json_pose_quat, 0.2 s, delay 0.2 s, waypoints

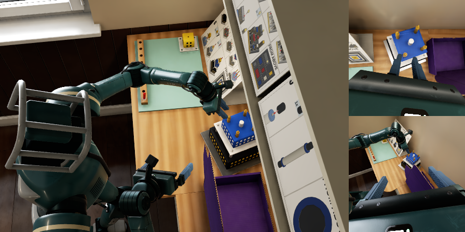R 364 -61 516, 46 69 -56, 89 -32 33, 110. L 586 256 262, 52 -12 -84, -23 -97 0, 28. Base. Camera 357 -547 1623, 2 51 -86, 100 -7 -1
{"right": {"position": [0.364, -0.061, 0.516], "rotation": [0.135, -0.677, -0.566, -0.451], "gripper": 0.110}, "left": {"position": [0.586, 0.256, 0.262], "rotation": [0.031, 0.954, -0.109, 0.278], "gripper": 0.028}, "base": [0.000, 0.000, 0.000]}

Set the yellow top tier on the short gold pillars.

{"left": {"position": [0.581, 0.256, 0.268], "rotation": [0.032, 0.955, -0.109, 0.275]}}
